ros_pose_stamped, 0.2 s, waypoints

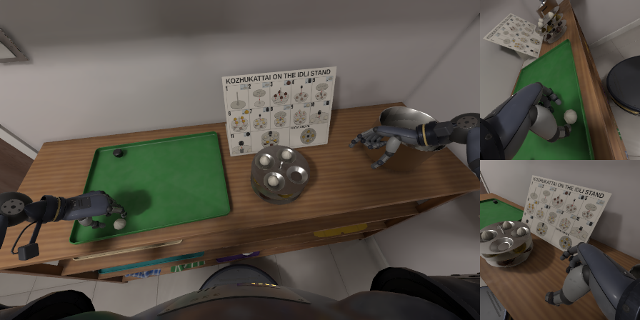R 463 -419 152, -19 46 -87, 92 39 0, 52, tips 15 1 124, 15 92 126, 6 44 74, -9 40 66, -21 39 60. L 332 373 57, 1 0 -100, -45 89 0, 30, tips 15 -16 124, 15 -78 125, 6 -44 74, -10 -40 66, -21 -39 59. Base. Head -3 55. Camera 122 -4 641, 57 -3 -82, -6 -100 0
right_pose: {position: {x: 0.4631, y: -0.4185, z: 0.1519}, orientation: {x: -0.535, y: -0.804, z: -0.144, w: 0.215}}
right_gripper: {position: 0.0519}
right_thumb: {thumb_x: 0.0154, thumb_y: 0.0008, thumb_z: 0.1241}
right_index: {index_x: 0.0154, index_y: 0.0919, index_z: 0.1255}
right_middle: {middle_x: 0.0061, middle_y: 0.0435, middle_z: 0.0745}
right_ring: {ring_x: -0.0095, ring_y: 0.0400, ring_z: 0.0664}
right_little: {little_x: -0.0213, little_y: 0.0390, little_z: 0.0600}
left_pose: {position: {x: 0.3318, y: 0.3727, z: 0.0569}, orientation: {x: -0.231, y: 0.973, z: 0.000, w: 0.003}}
left_gripper: {position: 0.0298}
left_thumb: {thumb_x: 0.0148, thumb_y: -0.0158, thumb_z: 0.1241}
left_index: {index_x: 0.0150, index_y: -0.0776, index_z: 0.1252}
left_middle: {middle_x: 0.0057, middle_y: -0.0437, middle_z: 0.0744}
left_ring: {ring_x: -0.0098, ring_y: -0.0403, ring_z: 0.0662}
left_little: {little_x: -0.0213, little_y: -0.0391, little_z: 0.0595}
base: {forward: 0.0000, left: 0.0000, turn_left: 0.000}
head: {pan: -0.060, tilt: 0.960}

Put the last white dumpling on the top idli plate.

right_pose: {position: {x: 0.4630, y: -0.4185, z: 0.1520}, orientation: {x: -0.535, y: -0.804, z: -0.144, w: 0.215}}
right_gripper: {position: 0.0520}
right_thumb: {thumb_x: 0.0148, thumb_y: 0.0009, thumb_z: 0.1243}
right_index: {index_x: 0.0154, index_y: 0.0921, index_z: 0.1255}
right_middle: {middle_x: 0.0061, middle_y: 0.0435, middle_z: 0.0748}
right_little: {little_x: -0.0211, little_y: 0.0390, little_z: 0.0602}
left_pose: {position: {x: 0.3317, y: 0.3727, z: 0.0418}, orientation: {x: -0.227, y: 0.974, z: 0.001, w: -0.001}}
left_gripper: {position: 0.0240}
left_thumb: {thumb_x: 0.0148, thumb_y: -0.0201, thumb_z: 0.1241}
left_index: {index_x: 0.0150, index_y: -0.0734, index_z: 0.1251}
left_middle: {middle_x: 0.0057, middle_y: -0.0437, middle_z: 0.0745}
left_ring: {ring_x: -0.0098, ring_y: -0.0400, ring_z: 0.0655}
left_little: {little_x: -0.0211, little_y: -0.0390, little_z: 0.0595}
base: {forward: 0.0000, left: 0.0001, turn_left: 0.000}
